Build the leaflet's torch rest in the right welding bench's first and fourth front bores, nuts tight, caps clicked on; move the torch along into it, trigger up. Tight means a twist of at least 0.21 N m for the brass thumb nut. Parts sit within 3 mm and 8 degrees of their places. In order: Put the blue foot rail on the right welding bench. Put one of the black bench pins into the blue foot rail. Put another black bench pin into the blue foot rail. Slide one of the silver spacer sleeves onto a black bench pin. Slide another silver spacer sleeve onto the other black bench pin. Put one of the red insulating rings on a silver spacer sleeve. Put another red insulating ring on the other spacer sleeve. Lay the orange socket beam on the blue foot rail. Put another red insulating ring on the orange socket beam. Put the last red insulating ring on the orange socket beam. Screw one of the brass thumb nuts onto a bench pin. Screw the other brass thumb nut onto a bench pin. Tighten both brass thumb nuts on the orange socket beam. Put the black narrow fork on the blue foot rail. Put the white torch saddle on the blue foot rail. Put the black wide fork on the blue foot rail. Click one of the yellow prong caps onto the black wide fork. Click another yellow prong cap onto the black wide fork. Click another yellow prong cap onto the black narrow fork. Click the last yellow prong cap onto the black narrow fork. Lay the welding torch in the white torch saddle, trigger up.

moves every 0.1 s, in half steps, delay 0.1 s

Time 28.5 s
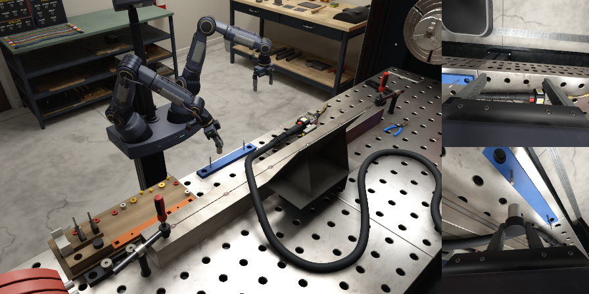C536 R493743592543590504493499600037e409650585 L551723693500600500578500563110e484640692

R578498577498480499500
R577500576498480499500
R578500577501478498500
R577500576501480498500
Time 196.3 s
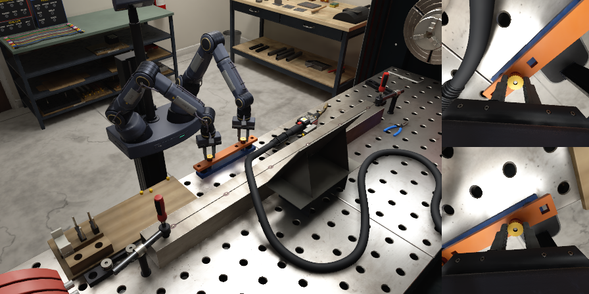C536 R477763589500600500403500474029e423658586 L520763624499600500401499516029e491649654

R505504496500510500500 L505500496501508498500
R505504496500546500500 L505500496501546498500
R503504495499584502500 L505500496501584498500
R503504495499604502500 L505500496501604498500
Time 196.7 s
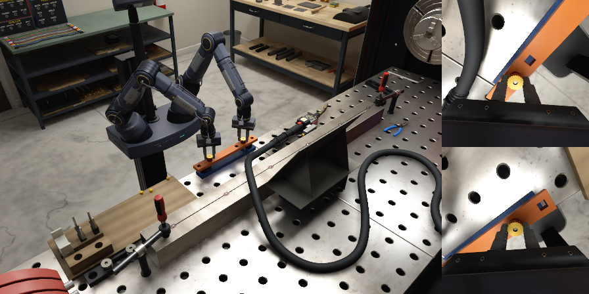C536 R477763589500600501400500497028e423658587 L520763624499600500408499538029e492649654

R502504496499608502500e481454576 L505500496498608499500
R502504496499610502500 L505500496498610499500
R502504496499608502500 L503500495500608500500
R502504496499610502500 L503500495500608500500
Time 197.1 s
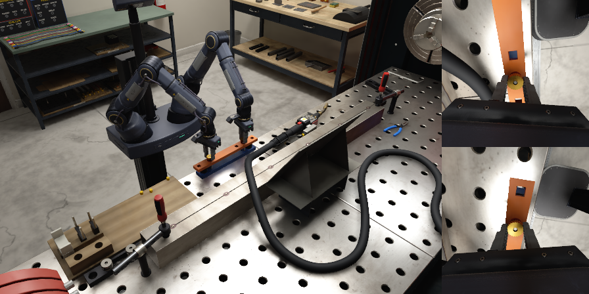C536 R477763589500600500427500569028e426656596 L520763624499600500462499593029e496650659

R502504496501608503500e481462581 L502500496500606500500
R502504496501606503500 L502500496498606499500
R502504496499608502500 L502500496498608499500
R502504496500608500500 L502500496500606500500
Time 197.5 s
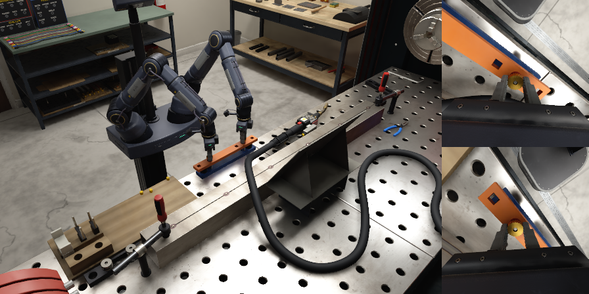C536 R477763589500600500500500600028e429656605 L520763624500600500541500591029e500651664

R502504496502606501500 L502500496500606500500
R502504496501606503500e479474584 L504500497500606500500
R502504496501606503500 L504500497502606501500
R502504496500608500500 L504500497502606501500
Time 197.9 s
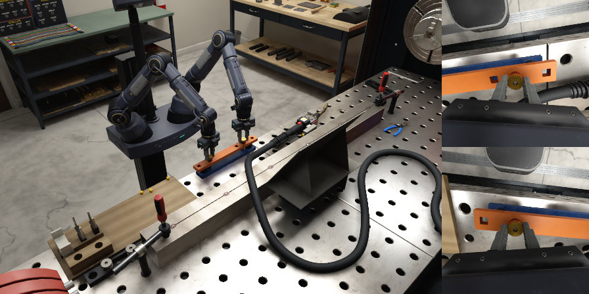C536 R477763589500600500571500570028e432657614 L520763624500600500594500534029e504653667

R502504496500606500500 L504500497500606500500
R502504496499606502500 L504500497500606500500
R502504496499608502500e480486590 L504500497500608500500e484476566
R502504496500608500500 L504500497500606500500
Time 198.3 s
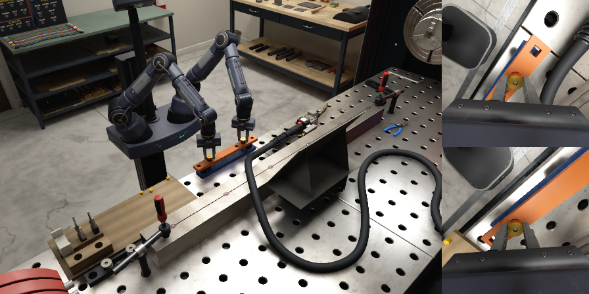C536 R477763589500600500600500498028e436660622 L520763624500600500590500456029e507655671

R504502497500608500500 L504500497500606500500
R504502497499608502500e477494588 L504500497500608500500
R504504497499606502500 L504500497500606500500
R504502497502606501500 L505500496500606500500
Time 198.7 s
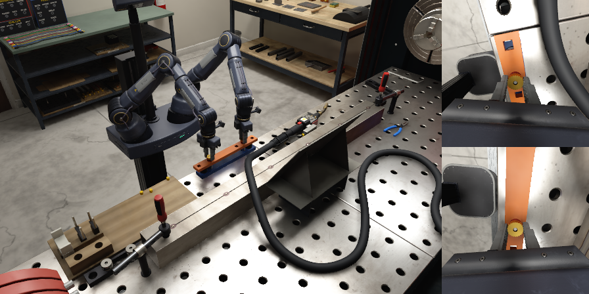C536 R477763589500600500567500426028e439665631 L519763624500600500531500405029e512658675

R504502497502606501500e477500583 L505500496500604500500
R504502497499606502500 L505500496500606500500
R504502497499606502500 L505500496500606500500
R504502497499604502500 L505500496500606500500
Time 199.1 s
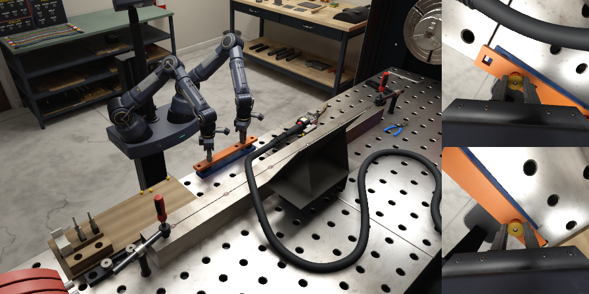C536 R477763589500600500494500400028e443672639 L519763624500600500453500412029e515661678

R504502497500598500500 L505500496500598500500
R504502497500564500500e471494569 L505500496500562500500
L506500494500522500500
hold
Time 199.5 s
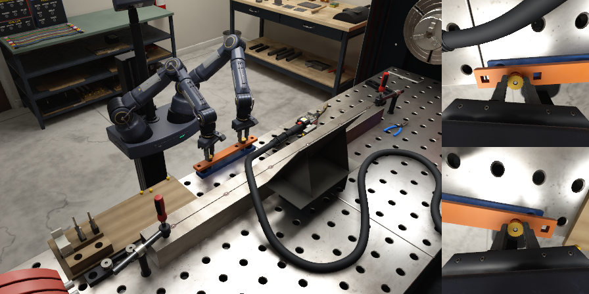C536 R477763589500600500441500419028e445677643 L520763624500600500413500451029e518664681

hold
R502502496500500500511 L506500494500500500511
hold
hold
hold
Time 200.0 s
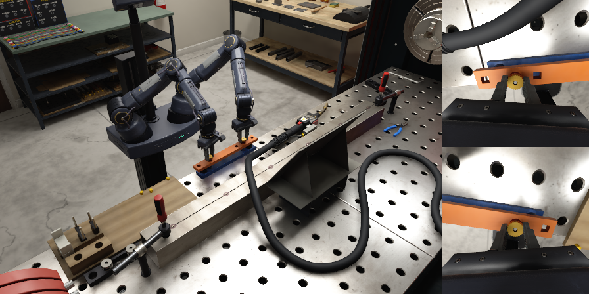C536 R477763589501600500441500420028e445678644 L520763624500600501412500452029e518664681

hold
R505502496 L501500494
R506502497499492502500 L501500494499492502500
R505502496499456502500 L501500494499454502500
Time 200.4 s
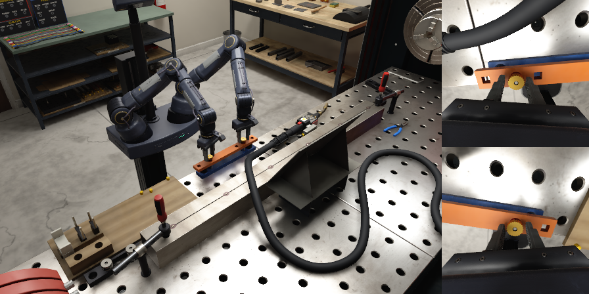C536 R477763589500600500441500420039e445677644 L520763624500600501413500451040e518664681

R505500496500416500500 L503500495500414500500
R505500496500396500500 L504498493500396500500
R504502497500394500500e450440525 L503500495500394500500
R504502497500394500500 L503500495500394500500
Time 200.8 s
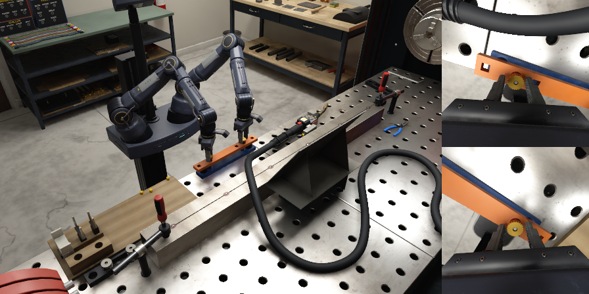C536 R477763589500600500489500401039e443673640 L520763624499600501449500414040e515662679

R505500496500394500500 L501500494500394500500e448448533
R505500496500392500500 L504500493500392500500
R505502496500396500500 L503500495500396500500
R505502496500396500500e448442512 L503500495500396500500
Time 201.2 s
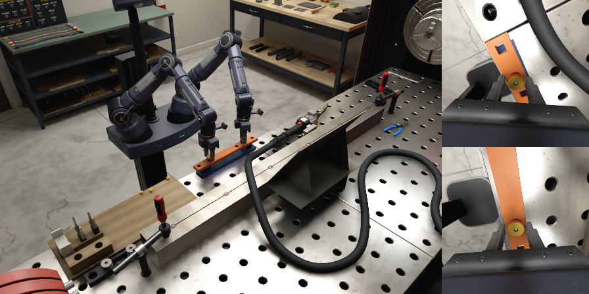C536 R477763589500600500564500423039e440667633 L520763624499600500527500404040e512659676

R506500497500394500500 L503500495500394500500
R506500497500392500500 L503500495502392501500
R505502496500394500500 L501500494502394501500
R505502496500394500500 L503500495500394500500
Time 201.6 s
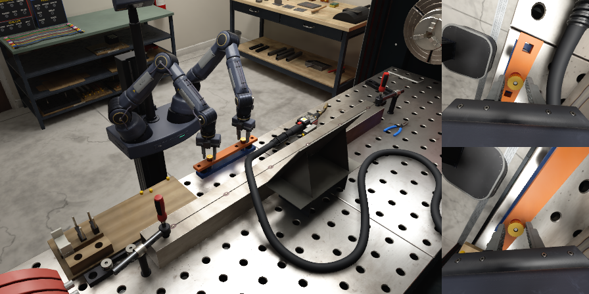C536 R477763589500600500600500492039e437661625 L520763624500600500588500452040e509656672

R504500497500394500500 L503500495500394500500
R505500498500394500500e445450504 L503502495500394500500
R505502496500392500500 L503502495502392501500
R505502496500394500500 L505500496502394501500
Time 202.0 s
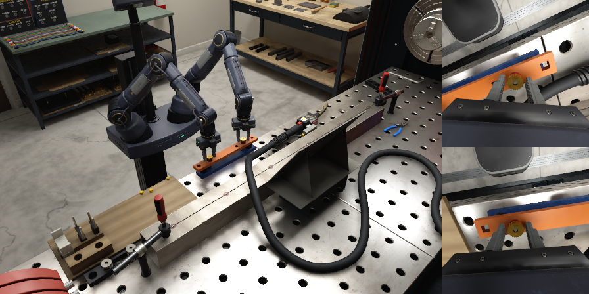C536 R477763589500600501575500566039e433658616 L520763624500600500596500529040e505653669

R505500496500396500500 L505500496500396500500
R505500498498394499500 L505500496500394500500
R505502496498394499500 L502500496502394501500
R505502496500394500500e451460498 L503500495503392499500e453460536
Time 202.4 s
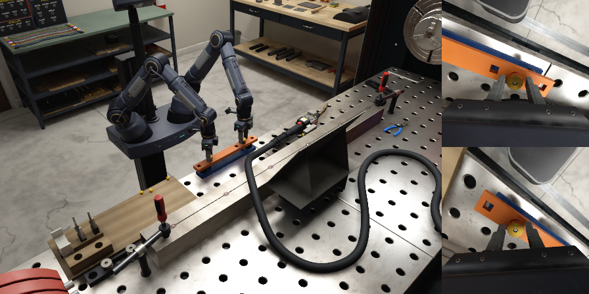C536 R477763589500600500506500600039e430656606 L520763624499600500546501589040e501652665

R505502496500396500500 L505502496501394498500
R505502498499396502500 L505500496500396500500
R504502497499396502500 L505500496500396500500
R505500498500394500500 L506500497503394499500
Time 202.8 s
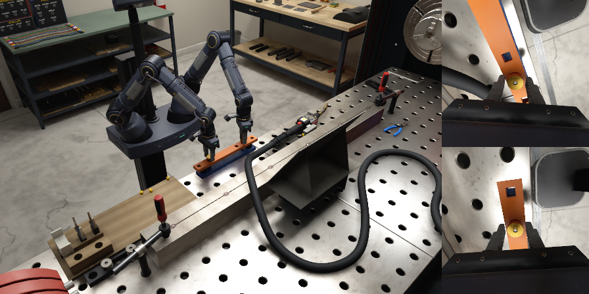C536 R477763589500600500432500574039e427656598 L519763624499600500468500595040e497650661

R505500496500394500500 L504502497503396499500
R505502496500392500500e456468496 L505500496501392498500
R504502497500404500461 L506500497500402500461
R505502498500440500500 L506500497500438500500
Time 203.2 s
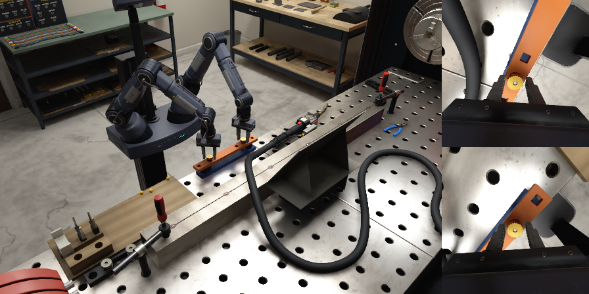C536 R477763589500600500400500502039e424657589 L520763624500600500410500543040e493649656

R505502498500478500500
hold
L505500498501500498500
hold
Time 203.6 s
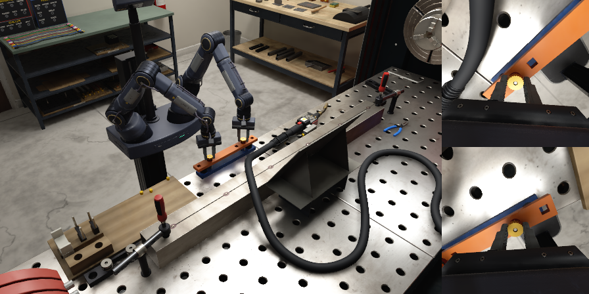C536 R477763589500600500403500475028e423658587 L520763624499600500401499517029e491649654

R504502497500510500500 L506500497501508498500
R504502497502548501500 L505500498501546498500
R504502497502588501500 L505500498501588498500
R504502497500606500500 L504500497501606498500
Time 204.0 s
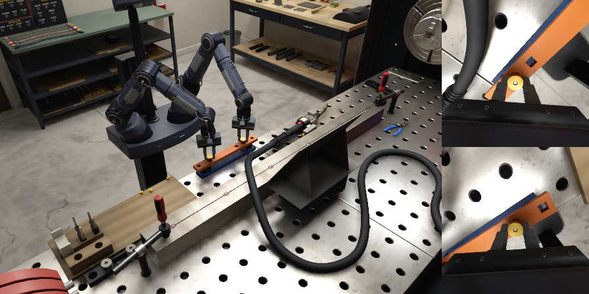C536 R477763589500600500401500490028e423658588 L520763624499600500405499531028e492649655

R504502497500610500500e480454578 L504500497501610498500
R504502497500612500500 L504500497501612498500
R504502497499610502500 L504500497500612500500
R504502497499612502500 L505500496500614500500
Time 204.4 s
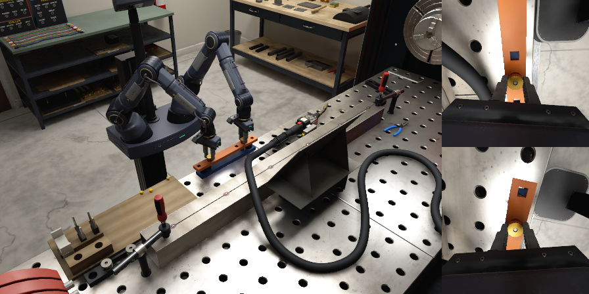C536 R477763589501600500424500565028e426656597 L520763624499600500456500590028e496650660

R504502497499612502500 L505500496500612500500
R504502497502612501500e480464582 L505500496500612500500
R504502497502610501500 L505500496500610500500
R504502497501610503500 L505500496498610499500
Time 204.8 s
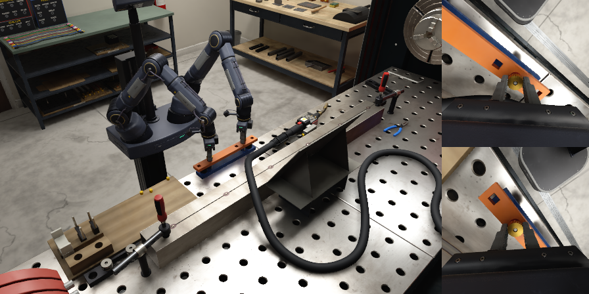C536 R477763589500600500498500600028e430656606 L520763624499600501539500592028e501652664

R504502497501612503500 L505500496498612499500
R504502497500608500500 L504500497500610500500
R504502497500612500500 L504500497500614500500
R504502497500612500500e479480589 L505500496500614500500
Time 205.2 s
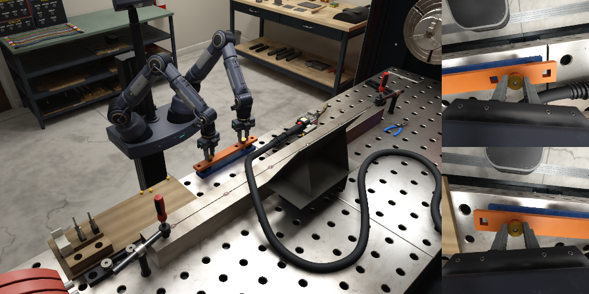C536 R477763589500600500572500569028e433658615 L520763624500600500594500535028e505653668

R502502496499610502500 L505500496500614500500
R502502496499612502500 L503500495500614500500
R502502496499612502500 L503500495500614500500e485478565
R503502495499610502500 L503502495500614500500
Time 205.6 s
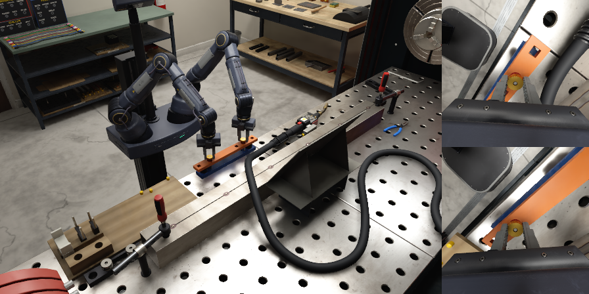C536 R477763589500600500600500492028e437662625 L520763624500600500589500454030e508656672

R503502495499610502500 L502502496500614500500
R503502495499612502500e479498589 L500502496500614500500
R503502495499612502500 L500502496500612500500
R503502495499614502500 L502502496499614502500
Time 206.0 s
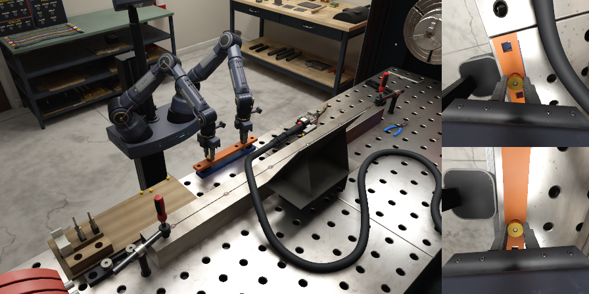C536 R477763589500600500563500422028e440667633 L520763624500600500526500403029e512659676

R502502496500606500500e475500582 L502502496499608502500
R506502497500580500500 L502502496500580500500
R505502496500550500500 L502502496500550500500
R505502496500526500500 L502502496500526500500
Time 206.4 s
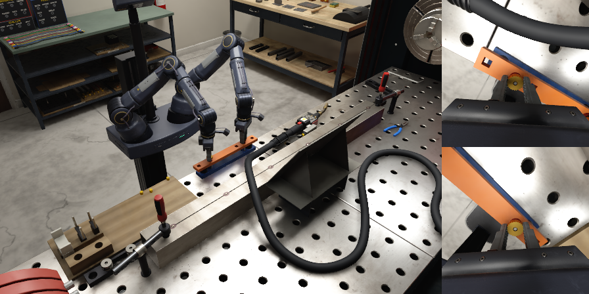C536 R477763589500600501494501400029e443673640 L520763624500600500454500411029e516662679

R505502496498514499500 L504502497500512500500
hold
R505502496499504502500
hold
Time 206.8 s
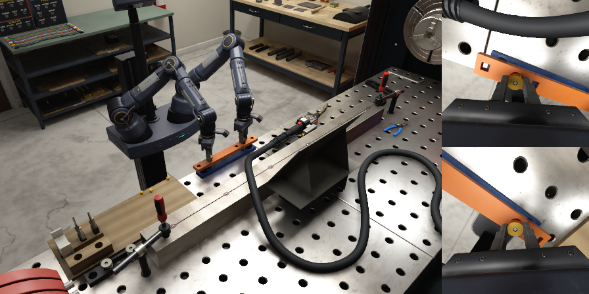C536 R477763589500600500483500401028e443674640 L520763624500600500444500417029e516662679

hold
R505502496500502500511 L504502497502500501511
hold
hold
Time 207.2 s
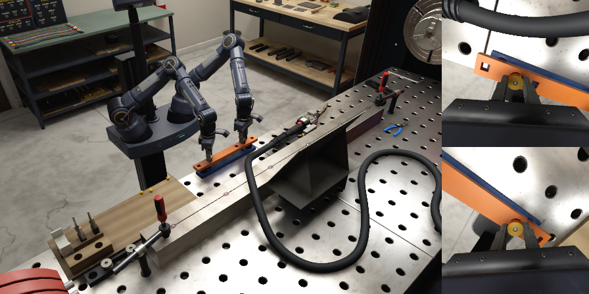C536 R477763589500600501483500401029e444674640 L520763624500600500443500418029e516662679

hold
hold
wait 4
L502500492
hold
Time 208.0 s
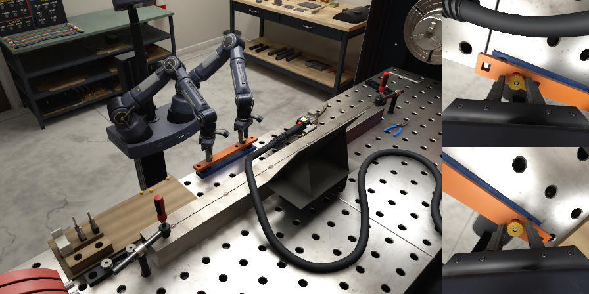C536 R477763589500600501482501402039e444674640 L520764624500600501444501417040e516662679

L502500492
hold
hold
hold
R505486496 L503486495
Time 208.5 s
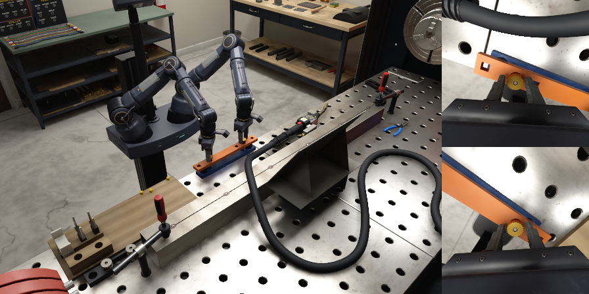C536 R477763589500600501482501402039e444674640 L520763624500600501444500417040e516663679

R501470494500498500500 L503468495
R487450482499490502500 L504446500499496502500
R471440466498480504500 L510432508499490502507
R452456451500468504500 L520434529500476500500
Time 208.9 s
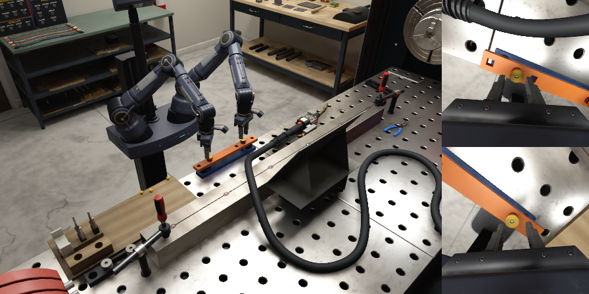C536 R474755587499600500488500401039e441670640 L520755625499600500446500416040e513659681

R436478437502460505500e440436513 L529444550500462500513
R429488429499456506500 L533456564500452500500
R431490430499454506500 L536466568499450502506
R429490429498454508500 L537470570499448502500
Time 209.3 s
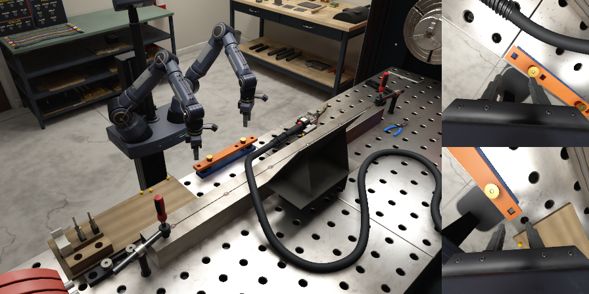C536 R460750574496600499517500402039e437662632 L526744637500600500472500404058e504651691

R429492429496454507500 L537472573500448500507
R431492430496456507500 L537474573502450501500
R432492428496456507500 L536472572502450501506
R431490426494454506500 L537472573502448501500
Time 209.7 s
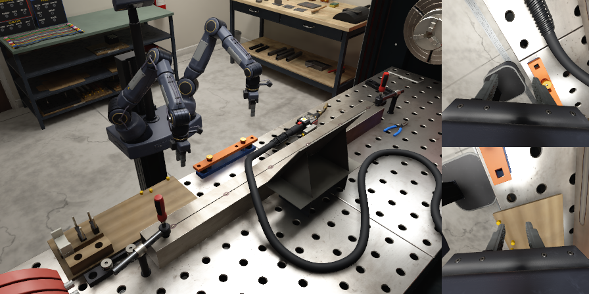C536 R444748560492600496549501413039e431656620 L533737654499600500511500401071e495646698

R429490426494454506500e424442506 L536472575502448501506
R431490426494456506500e422444505 L536474575502448501500
R431488423494454506500e415444501 L538472576501448498507
R431488423493454505500e408444502 L538472576503448499500
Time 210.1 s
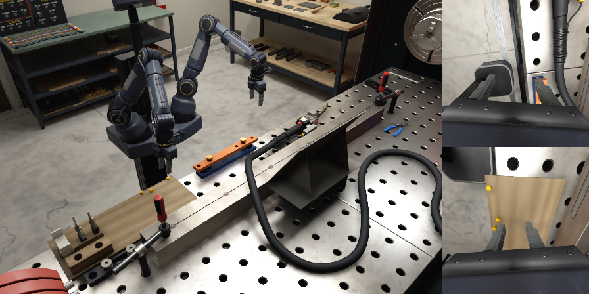C536 R428746545491599490576500435039e424650609 L540731671499600500549500413084e488643701

R431488426493456505497e407446503 L535474574502450501505
R432488424493456505497e402448503 L535476569502452501500
R432486421491456504497e396450502 L532478566502456501500
R432486424491456504500e392454505 L526486548502468501500
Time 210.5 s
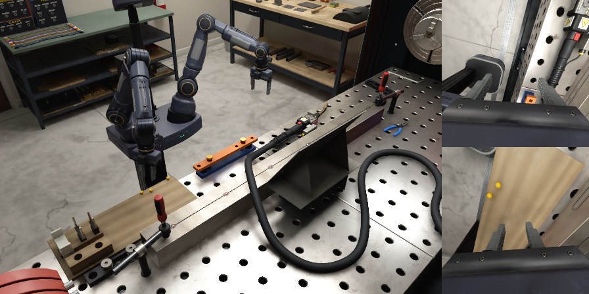C536 R412744531494598484594500465039e412646598 L547725687500600500578500437090e484642702

R431486423492456502500e387458506 L518492530500478500500
R427486421492454502500e382462503 L510496515
R428486424492454502500e382466508 L507500504502498501503
R426484423492454502500e382470508
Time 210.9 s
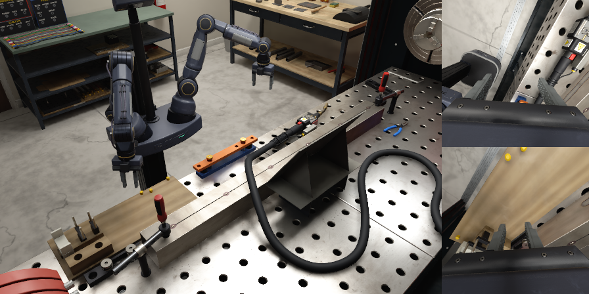C536 R397742517500598478600499498036e399645587 L550723693500600499586500449090e484642703

R428486424492456502500 L504504497
R429486426493454501500
R430488427494454499500
R431488430494456499500
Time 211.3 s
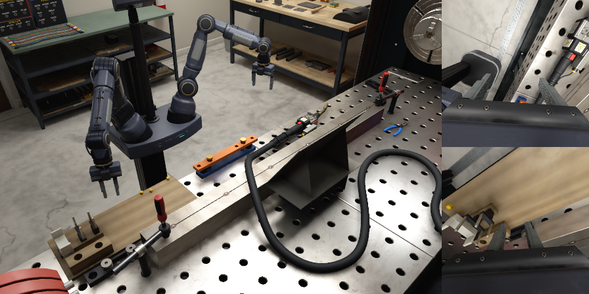C536 R382740502509597476595499532036e385647577 L550723693500600500586500449093e484642703

R429492429494456499500
R436514437494460499500
R452538451495470497500
R472542468496484498500
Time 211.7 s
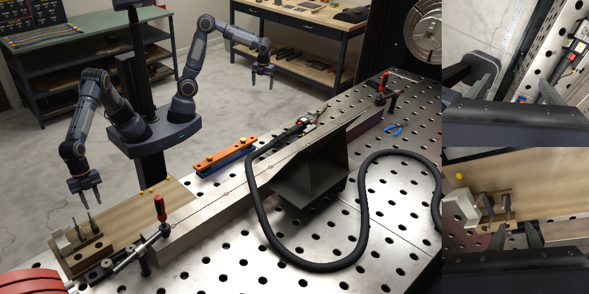C536 R368741490518595476581500559036e375653567 L550723693500600500586500449093e484642703

R486536483
R498520492
R498510495500500500500
hold
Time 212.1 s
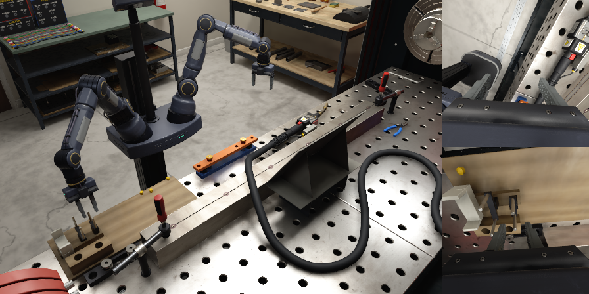C536 R366747487520595476578500563036e373658562 L550723693500600500586500449093e484642703

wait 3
R497500494 L506504501
R493500492 L507506504
hold
hold
